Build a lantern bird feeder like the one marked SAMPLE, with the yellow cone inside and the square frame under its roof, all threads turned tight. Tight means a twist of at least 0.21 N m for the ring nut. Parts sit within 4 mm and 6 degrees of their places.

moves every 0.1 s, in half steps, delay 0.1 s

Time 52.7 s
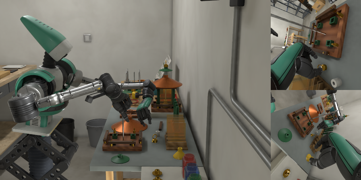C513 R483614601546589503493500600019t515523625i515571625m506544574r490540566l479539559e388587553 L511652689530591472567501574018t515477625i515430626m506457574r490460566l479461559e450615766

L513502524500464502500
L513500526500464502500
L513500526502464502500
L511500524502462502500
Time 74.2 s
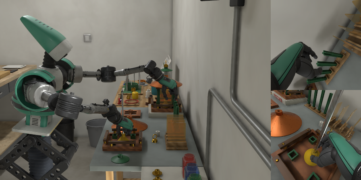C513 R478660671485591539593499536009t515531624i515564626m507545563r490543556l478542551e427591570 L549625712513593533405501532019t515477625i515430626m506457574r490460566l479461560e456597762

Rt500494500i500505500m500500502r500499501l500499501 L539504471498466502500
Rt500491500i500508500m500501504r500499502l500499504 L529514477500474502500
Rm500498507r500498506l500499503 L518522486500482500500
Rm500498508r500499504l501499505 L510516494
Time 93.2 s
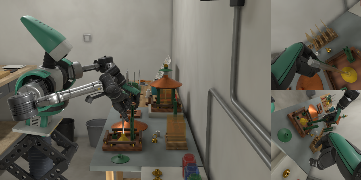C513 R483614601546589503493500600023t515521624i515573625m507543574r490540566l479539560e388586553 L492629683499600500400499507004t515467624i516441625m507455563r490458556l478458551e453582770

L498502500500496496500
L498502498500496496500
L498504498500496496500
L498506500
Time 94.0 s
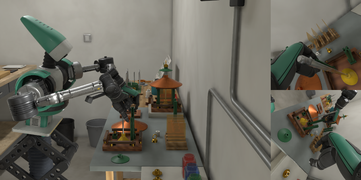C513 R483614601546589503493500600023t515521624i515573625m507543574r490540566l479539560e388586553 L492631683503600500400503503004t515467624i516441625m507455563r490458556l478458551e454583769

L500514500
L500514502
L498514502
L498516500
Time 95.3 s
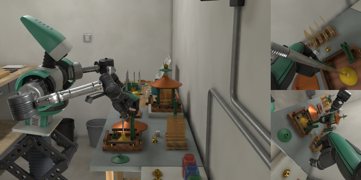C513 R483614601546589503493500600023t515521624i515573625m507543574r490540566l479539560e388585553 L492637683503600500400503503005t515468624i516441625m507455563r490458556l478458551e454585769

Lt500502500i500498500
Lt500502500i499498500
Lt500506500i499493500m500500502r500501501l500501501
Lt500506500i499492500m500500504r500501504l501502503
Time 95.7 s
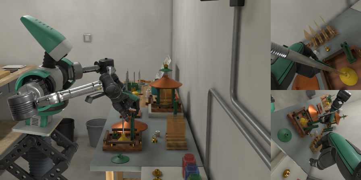C513 R483614601546589503493500600023t515521624i515573625m507543574r490540566l479539560e388585553 L492638683503600500400503503009t515471624i515438625m507455563r490458556l478458551e454585769

Li500493500m500501504l501502505
Lm500503505r500501507l500501503
Lm499502505l500500502
Lm499500506r500501504l500500502
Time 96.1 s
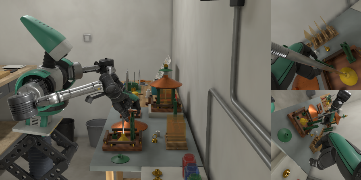C513 R483614601546589503493500600023t515521624i515573625m507543574r490540566l479539560e388585553 L492638683503600500400503503017t515476624i515430625m507457569r490459563l478461555e454585769

L500494500r500500502
L500470502l501500502
L506444506r500500501
L529440523504502500500l500500502
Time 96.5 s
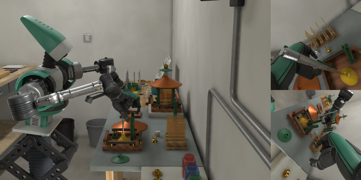C513 R483614601546589503493500600023t515521624i515573625m507543574r490540566l479539560e388585553 L492633683503600500400503503018t515476624i515430625m506457573r490460565l478461558e454584769

L555452543510502500500m500500501l500500502
L575470560512502502500e488482520
L585486566512504500500e488490520
L586494568512504500500e492498514
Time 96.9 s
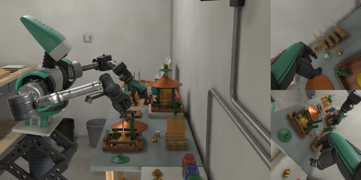C513 R483614601546589503493500600023t515521624i515573625m507543574r490540566l479539560e388585553 L505624693502600507400502505018t515476624i515430625m506457574r490460566l478461560e451580772

L585496566512502500500t500501500e496496506
L585496566514502498500
L585494566514504498500
L585496566512504498500
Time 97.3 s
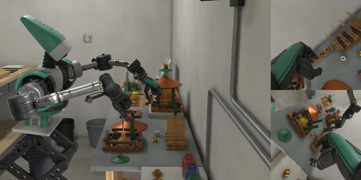C513 R483614601546589503493500600023t515521624i515573625m507543574r490540566l479539560e388585553 L524623709502598517400501507018t515477624i515430625m506457574r490460566l478461560e450579774

L587496566512504498500
L587496566514502498500
L585496566514502498500
L585498564512504498500
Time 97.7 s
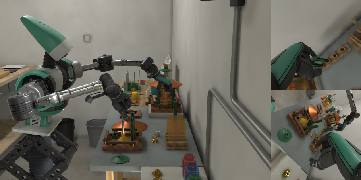C513 R483614601546589503493500600023t515521624i515573625m507543574r490540566l479539560e388585553 L543622724502596527400500510019t515477624i515430625m506457574r490460566l478461560e452580771

L581504560512504498500e519502458
L559524543510502498500e515506464
L533540525
L514532510
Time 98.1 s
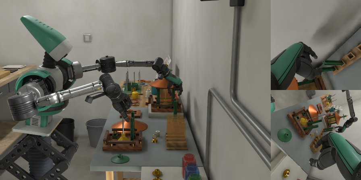C513 R483614601546589503493500600023t515521624i515573625m507543574r490540566l479539560e388585553 L557625736503594534401499512019t515477624i515430625m506457574r490460566l478461560e456581763

L502512502502500498500
hold
hold
L500498500
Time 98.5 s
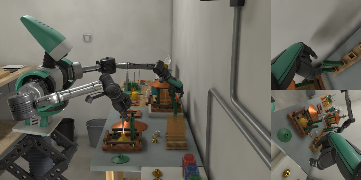C513 R483614601546589503493500600023t515521624i515573625m507543574r490540566l479539560e388585553 L558628737504594535401500512019t515477624i515430625m506457574r490460566l478461560e457583762

hold
L500510500
L502530500498496500500
L502544500498494500500
R500500500 L500546498
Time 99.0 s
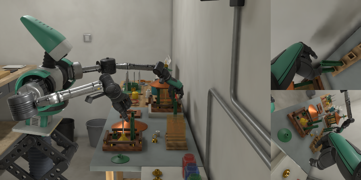C513 R483614601546589503493500600023t515521624i515573625m507543574r490540566l479539560e388585553 L559631737503594534401500511019t515477624i515430625m506457574r490460566l478461560e457584761

L500532500
L500514500
L500502500
hold
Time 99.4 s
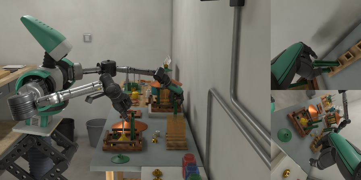C513 R483614601546589503493500600023t515521624i515573625m507543574r490540566l479539560e388585553 L559638737503594534400500509019t515477624i515430625m506457574r490460566l478461560e457587761

Lt501496500i500505500
hold
hold
Lt500497501i500505500
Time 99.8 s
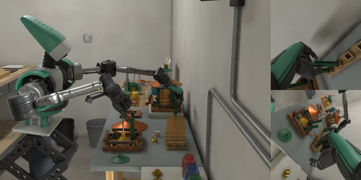C513 R483614601546589503493500600023t515521624i515573625m507543574r490540566l479539560e388585553 L559638737503594534400500509013t515474624i515434625m506457574r490460566l478461560e457587761

Li500505500
Lt500497500i500505500
Lt499495500i500505500
Lt500495500i501505500
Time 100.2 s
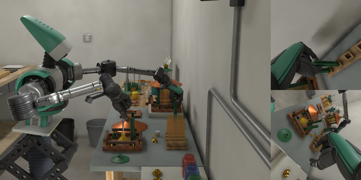C513 R483614601546589503493500600023t515521624i515573625m507543574r490540566l479539560e388585553 L559638737503594534400500509008t515471625i516439626m506457574r490460566l478461560e457587761

Lt500495500i501505500
Lt500497499i500504499
Lt501493497i501508497m500500498r500500498l501500498
Lt501490497i501510496m500500497r500500497
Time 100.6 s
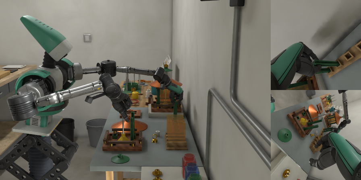C513 R483614601546589503493500600023t515521624i515573625m507543574r490540566l479539560e388585553 L559638737503594534400500509005t515469625i516441626m506457574r490460566l478461560e457587761

L498484500t501489497m500500497l501500497
L498458500t501488497i501510497m500500497r500500497
L498434500t501489497m500500497r500500497l501500498
L498424500i502510497m500500497r500500497l501500498e498464496
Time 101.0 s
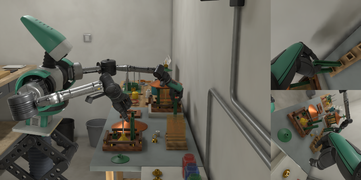C513 R483614601546589503493500600023t515521624i515573625m507543574r490540566l479539560e388585553 L559632737503594534400500509004t515468624i516442626m506456571r490460562l479461556e457586761

L498418498
L496416498m500500497r500499497l500500498
L496416496
L494418494m500500497r500499497l500500498
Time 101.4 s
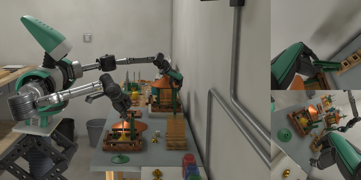C513 R483614601546589503493500600023t515521624i515573625m507543574r490540566l479539560e388586553 L558615736503594534400500509004t515468624i516442626m506456567r490460559l479460554e457578760

L490418492
L488418488m500500497r500499498l500499498
L484420484e496460480
L480424478e490460482
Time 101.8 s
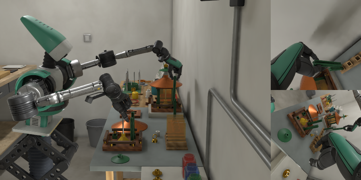C513 R483614601546589503493500600023t515521624i515573625m507543574r490540566l479539560e388586553 L556597734503594534400500509004t515468624i516442626m506456564r490459557l479460552e456571757

L471432467t502490497m500499499r499498499l500499499
L457448453
L445464439
L434480428
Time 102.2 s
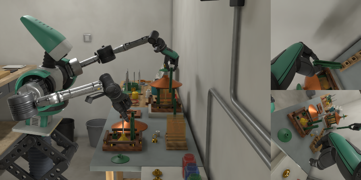C513 R483614601546589503493500600023t515521624i515573625m507543574r490540566l479539560e388585553 L549584725503594534400500509004t516468624i516442626m506455563r490457556l478459551e455564754

L428490420
L426494418e492482498
L424496420
L424498422500498502500
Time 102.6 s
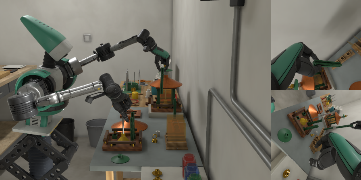C513 R483614601546589503493500600023t515521624i515573625m507543574r490540566l479539560e388585553 L533582708504594534400501509004t516468624i516442626m506455563r490457556l478459551e453561755

L424500420
L422502420
L420504424
L420504426e499484466
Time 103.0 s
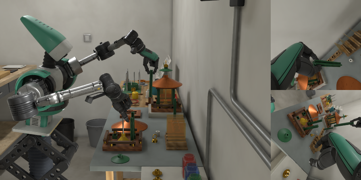C513 R483614601546589503493500600023t515521624i515573625m507543574r490540566l479539560e388585553 L517582691503594534400500508004t516468624i516442626m506455563r490457556l478459551e453558751

L420508426e495478462
L418510428e487466460
L416516432502500500500e479456460
L413518438e479462460
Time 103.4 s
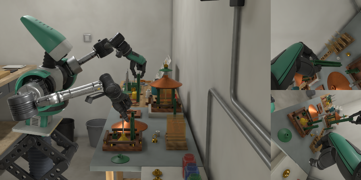C513 R483614601546589503493500600023t515521624i515573625m507543574r490540566l479539560e388586553 L499584675503594534400500508004t516468624i516442626m506455563r490457556l478459551e452553743

L411524442500498502500e477464457
L409532448e479472460
L411540460e477470467
L413552472e483480474
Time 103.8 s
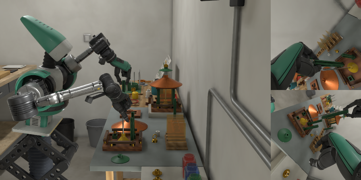C513 R483614601546589503493500600023t515521624i515573625m507543574r490540566l479539560e388586553 L479590662502594535400500507004t516468624i516442626m506455563r490457556l478459551e447545734

L428568484500498500500e498500478
L458590493e514522480
L482604498e520530484
L494608500e522536484
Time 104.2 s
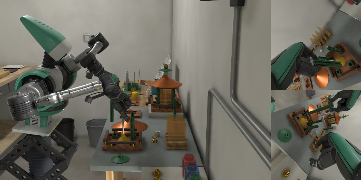C513 R483614601546589503493500600023t515521624i515573625m507543574r490540566l479539560e388585553 L466607659503594535400500507004t516468624i516442626m506455563r490457556l478459551e446545729

L498598500e520534484
L498578500e516530484
L498550500e510518492
L498522500
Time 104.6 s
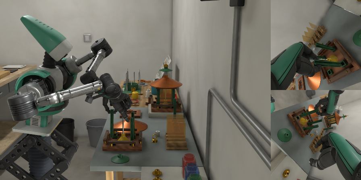C513 R483614601546589503493500600023t515521624i515573625m507543574r490540566l479539560e388585553 L466627659502594535400500506004t516468624i516442626m506455563r490457556l478459551e450552725

hold
hold
hold
hold
L500502502498500498500
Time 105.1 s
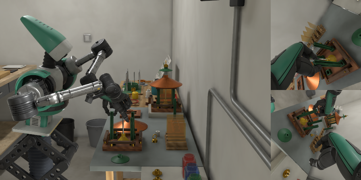C513 R483614601546589503493500600023t515521624i515573625m507543574r490540566l479539560e388586553 L466628659502594535400500507004t516468624i516442626m506455563r490457556l478459551e451553724

L502506502498500496500
L502506502500500494500
L500506502500498494500
hold
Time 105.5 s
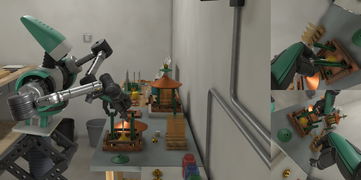C513 R483614601546589503493500600023t515521624i515573625m507543574r490540566l479539560e388586553 L466630660504594534400502507004t516468624i516442626m506455563r490457556l478459551e451553724

hold
hold
L500504500
L500510498500502500500
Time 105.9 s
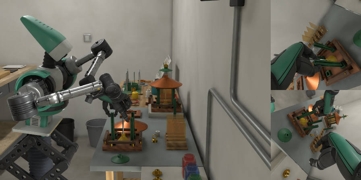C513 R483614601546589503493500600023t515521624i515573625m507543574r490540566l479539560e388586553 L466630660506594534400504506004t516468624i516442626m506455563r490457556l478459551e451553723

L498514498
L498514500e510520498
L500516502e514526502
L500516502e512524500
